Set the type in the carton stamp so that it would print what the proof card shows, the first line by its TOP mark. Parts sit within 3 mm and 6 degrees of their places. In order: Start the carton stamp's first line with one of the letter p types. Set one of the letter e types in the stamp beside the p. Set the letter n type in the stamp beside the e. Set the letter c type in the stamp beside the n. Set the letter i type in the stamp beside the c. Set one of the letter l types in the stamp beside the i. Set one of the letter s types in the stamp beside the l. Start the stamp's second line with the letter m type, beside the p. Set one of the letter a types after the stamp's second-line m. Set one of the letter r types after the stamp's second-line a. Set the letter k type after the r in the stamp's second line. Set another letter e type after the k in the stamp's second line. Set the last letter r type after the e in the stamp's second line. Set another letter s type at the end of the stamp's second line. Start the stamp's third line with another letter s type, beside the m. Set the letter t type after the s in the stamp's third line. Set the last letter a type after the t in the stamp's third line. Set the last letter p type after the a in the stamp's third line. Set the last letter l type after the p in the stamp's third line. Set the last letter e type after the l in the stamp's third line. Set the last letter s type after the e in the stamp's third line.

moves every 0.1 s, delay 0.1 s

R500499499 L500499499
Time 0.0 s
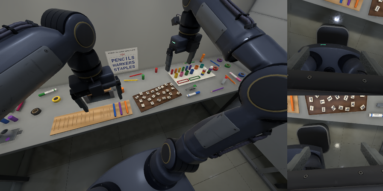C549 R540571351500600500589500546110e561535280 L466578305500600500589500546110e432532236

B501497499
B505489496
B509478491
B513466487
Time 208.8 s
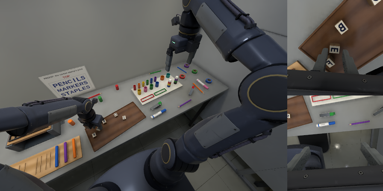C549 R540571351500600500589500546110e561535280 L433652314500600500598500481031e424540258

L499513499
L499514499
L499510499
L500505499500500500500
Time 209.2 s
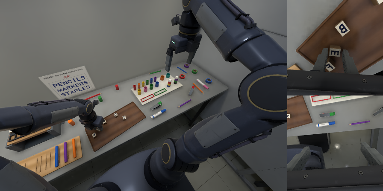C549 R540571351500600500589500546110e561535280 L433657314500600500598500481031e424542261

L500501499
hold
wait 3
L499500499
hold
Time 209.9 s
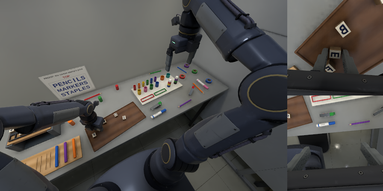C549 R540571351500600500589500546110e561535280 L433658314500600500598500481031e423542262

hold
hold
L500499499500500500469
hold
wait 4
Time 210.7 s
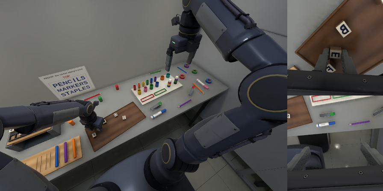C549 R540571351500600500589500546110e561535280 L433658314500600500598500481023e423542262

hold
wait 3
L500493499
L499485499
L495472498
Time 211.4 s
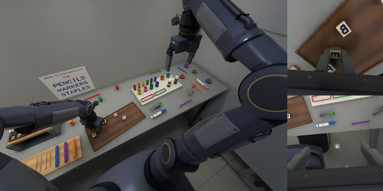C549 R540571351500600500589500546110e561535279 L433656314500600500598500481023e423541259

L488463497500501500500
L474460495500504500500
L461465492500507500500
L451471491500511500500
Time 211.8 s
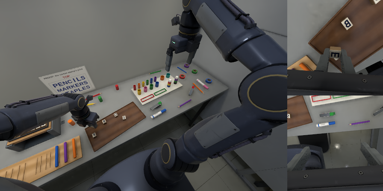C549 R540571351500600500589500546110e561535280 L425642313500600500597500477023e419538247

L448476490500514500500
L446481490500516500500
L444483490500517501500
L444486490500517501500
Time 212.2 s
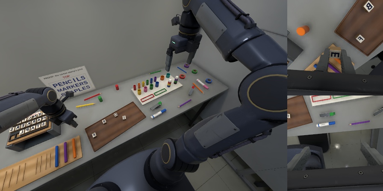C549 R540571351500600500589500546110e561535280 L402632309501600500590500457023e414538240

L444488490500517501500
L444491489500518500500
L445493490500518500500
L444494490500517501500
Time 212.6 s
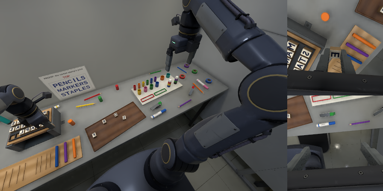C549 R540571351500600500589500546110e561535280 L378627305501600500576499436023e408541239

L444495490500517501500
L444498490500517501500
L445501490500516501500
L452506491500513500500e481517513
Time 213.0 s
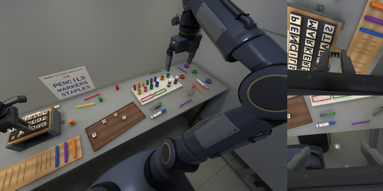C549 R540571351500600500589500546110e561535280 L354626301500600500558500419023e400547243

L460509492500510500500
L474510495500506501500
L487509497500503501500
L496505498
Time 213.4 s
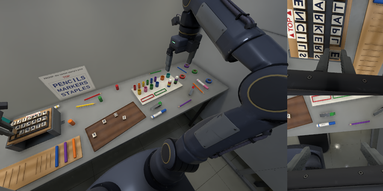C549 R540571351500600500589500546110e562535280 L339630298500600500547500412023e394552247

L500501499
hold
hold
hold
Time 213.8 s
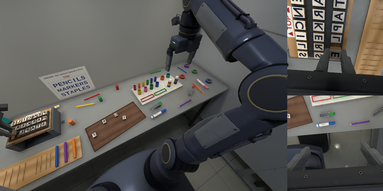C549 R540571351500600500589500546110e562535280 L338631298500600500547500412023e394552247

hold
hold
L502499500
hold
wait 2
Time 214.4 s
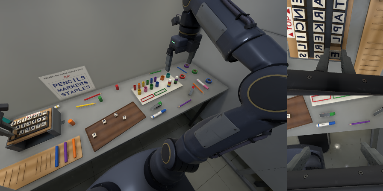C549 R540571351500600500589500546110e562535280 L339631299500600500547500412023e394552247

L500507499
L500514499501500500500
L501515499
L501511499
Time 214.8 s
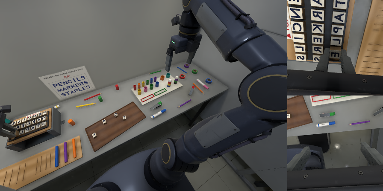C549 R540571351500600500589500546110e562535280 L339635298500600500547500412023e393553247

L500511499
L500512499
L501511499
hold
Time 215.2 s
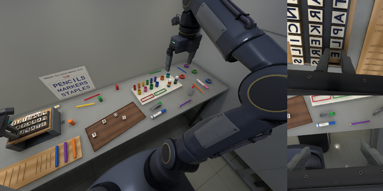C549 R540571352500600500589500546110e561535280 L338638299500600501547501412023e392554248

L500505499
L500501499
hold
hold
hold
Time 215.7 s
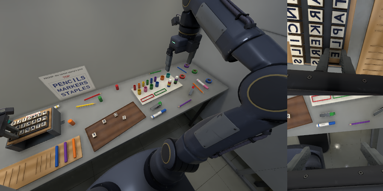C549 R540571351500600500589500546110e561535280 L339638298500600500547500412023e392554247

L501501499500500500510
L501501499500500500508
hold
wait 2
L500499499
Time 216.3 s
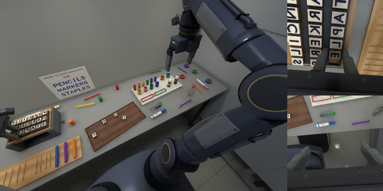C549 R540571351500600500589500546110e562535280 L339638298500600500547500412031e393554247

hold
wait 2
L501492500
L503486500
L518483504500501500500
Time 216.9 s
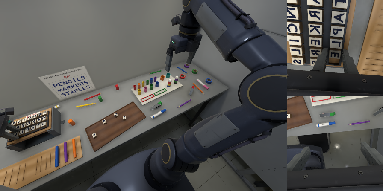C549 R540571351500600500589500546110e562535280 L339636298500600500547500412031e393553247

L536485509
L550488513500502500500
L557493514500502500500
L559497515500503500500
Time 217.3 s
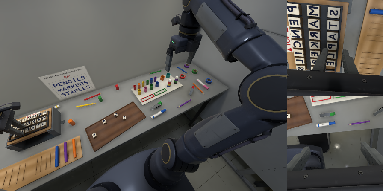C549 R540571351500600500589500546110e561535280 L355631303500600500545500411031e401546243

L559499515500503500500
L560500515500504500500
L561501515500504499500
L559502515500504499500
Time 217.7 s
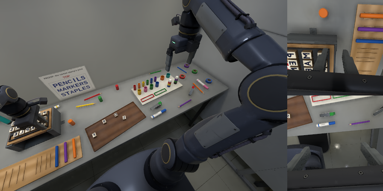C549 R540571351500600500589500546110e561535280 L380631310499600500540500408031e408542242

L560503516500504500500
L559504515500503500500
L560505515500503499500
L559506515500504499500
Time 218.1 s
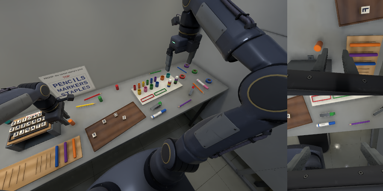C549 R540571351500600500589500546110e561535280 L406633317500600500536500407031e413540247

L558507515500504500500
L559508515500504500500
L558508515500504500500
L557510514500503499500e522504526
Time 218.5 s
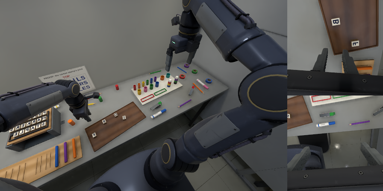C549 R540571351500600500589500546110e561535280 L431636324499600500530500405031e420541257

L557512514501503499500
L555515514501503500500
L555518514500503500500
L546521512500503499500
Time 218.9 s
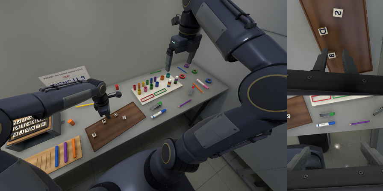C549 R540571351500600500589500546110e561535280 L456642330499600500526500403031e431545269

L535522509
L520519504
L510515501
L502508500
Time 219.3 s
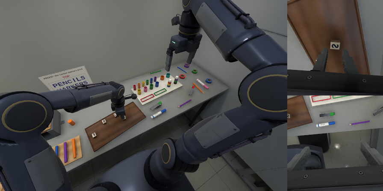C549 R540571351500600500589500546110e561535279 L469651333500600500524500403031e437549277

L500502499
hold
hold
hold
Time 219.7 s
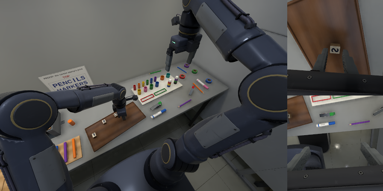C549 R540571351500600500589500546110e561535279 L469652334500600500524500403031e437549277

hold
L499500499
L498500499
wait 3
L500506498
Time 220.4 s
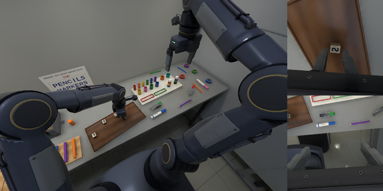C549 R540571351500600500589500546110e561535279 L469652334500600500524500403031e437549277

L500513498
L500514499
L499510499
L499505499
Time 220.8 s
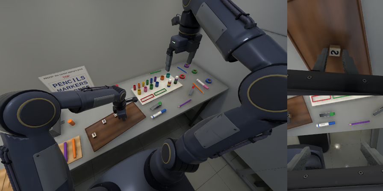C549 R540571351500600500589500546110e561535279 L469657334500600500524500403031e438551280

hold
hold
L500499499500501500469
hold
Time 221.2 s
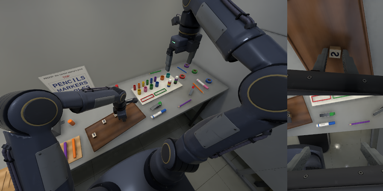C549 R540571351500600500589500546110e561535279 L469658334500600500523500403031e438551280

hold
hold
hold
hold
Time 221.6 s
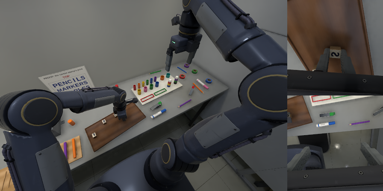C549 R540571351500600500589500546110e561535279 L469658334500600500523500403023e437551280

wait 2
L500493499
L499486499
L494474498501499500500
L487467495500497500500
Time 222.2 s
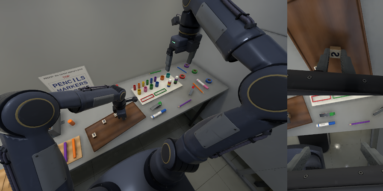C549 R540571351500600500589500546110e561535279 L468652333500600500523500403023e436549277

L473467491500493500500
L459471487500488500500
L451477485500481500500
L450482485500474500500
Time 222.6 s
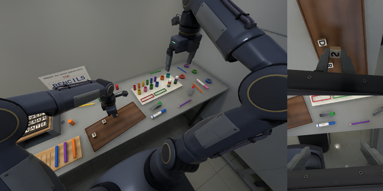C549 R540571351500600500589500546110e561535280 L453640329500600501540500408023e428543265

L449484485500466500500
L449486485499461500500
L448488484499457500500
L449490484500456501500
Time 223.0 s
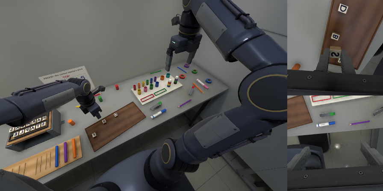C549 R540571351500600500589500546110e561535280 L430634323500600500583500445023e423539254

L448490484500455501500
L448491485500455500500
L448492485500454500500
L447493484500453500500
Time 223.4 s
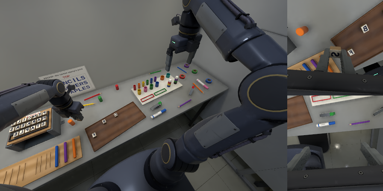C549 R540571351500600500589500546110e561535280 L408630316500600500599500510023e420538247

L448494485500455500500
L447494484500454500500
L448495485500455500500e497502504
L447495485500454500500
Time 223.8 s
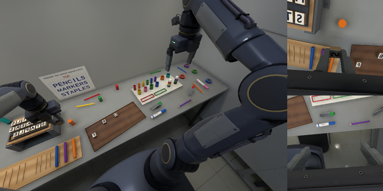C549 R540571351500600500589500546110e561535280 L385628310501600500570499571023e418538246

L448496485500455501500
L448497484500455501500
L448498484500456500500
L448499485500458500500
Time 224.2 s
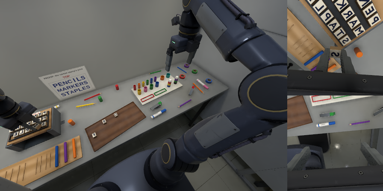C549 R540571351500600500589500546110e561535280 L363627304500600500511500599023e414541251

L447501484500462500500
L448502485500468501500
L454504486500476501500
L462506488500482500500
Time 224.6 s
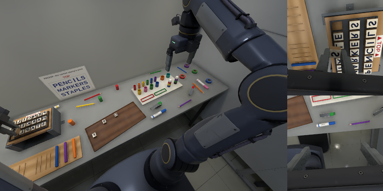C549 R540571351500600500589500546110e562535280 L341628298500600500463500593023e405549258

L475507492500489500500
L487507496501495501500
L495504498
hold
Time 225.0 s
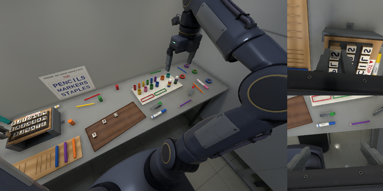C549 R540571351500600500589500546110e562535280 L333631295500600501453499588023e401553260

hold
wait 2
L502499500
hold
hold
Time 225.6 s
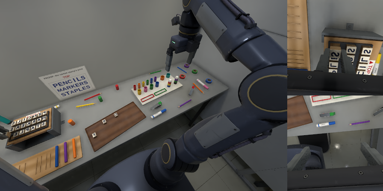C549 R540571351500600500589500546110e561535280 L334631296500600501453499589023e401553260

hold
L501506499
L501513499
L500515499
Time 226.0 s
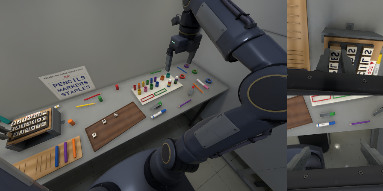C549 R540571351500600500589500546110e561535280 L334634296500600501453499588023e401553260

L500512499
L501512500
L501512500499500500500
L501511499
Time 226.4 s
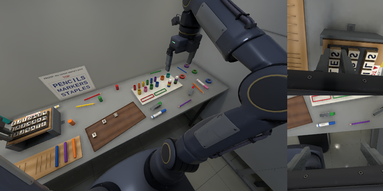C549 R540571351500600500589500546110e561535280 L333638296499600500453499588023e399555261

L501508499
L501505499
L501501499
hold
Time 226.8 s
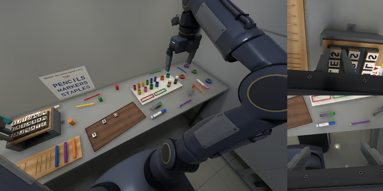C549 R540571352500600500589500546110e561535280 L333638296500600500453500588023e400554261

L501500499
hold
hold
L501500499500500500510
L501500499500500500508
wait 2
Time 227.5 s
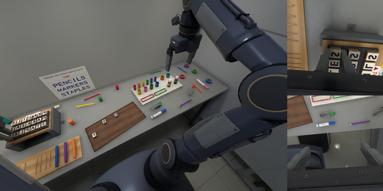C549 R540571351500600500589500546110e561535280 L334638296500600500453500588023e400554261

hold
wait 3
L500496500
L500491500
L501482499500501500500
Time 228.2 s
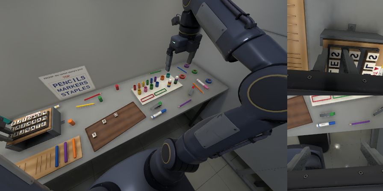C549 R540571351500600500589500546110e562535280 L334637296500600500453500588031e400554261

L502474500500505500500
L503469502500515500500
L504467503500525500500
L507467504500535500500
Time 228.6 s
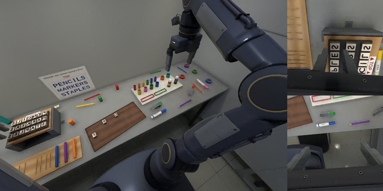C549 R540571351500600500589500546110e561535280 L334626297500600500467500595031e402551258

L509466507500542500500
L511467509500545500500
L512469511500546500500
L514471512500546500500
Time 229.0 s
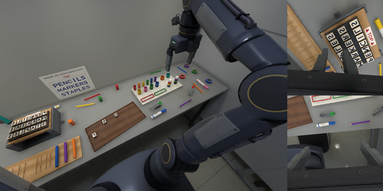C549 R540571351500600500589500546110e561535280 L338612300500600500529500596031e403549255

L516474514500545500500
L517479514500541500500
L516484513500535500500
L511492509500523500500
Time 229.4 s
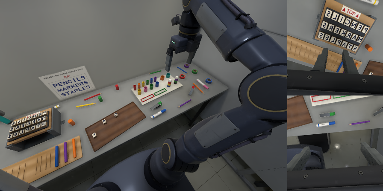C549 R540571351500600500589500546110e561535280 L345602306500600500580500560031e404548254

L506499505500511500500
L503502502500505499500
hold
hold
